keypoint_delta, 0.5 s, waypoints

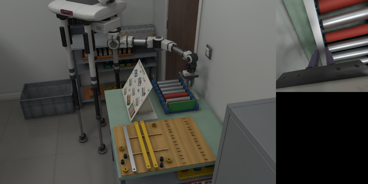R 370 1059 1734, -1 100 0, -98 -1 -19, 21. Base. Camera 1169, -1 54 84, 100 2 0

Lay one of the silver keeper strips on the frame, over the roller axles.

R500507498492500500508500503
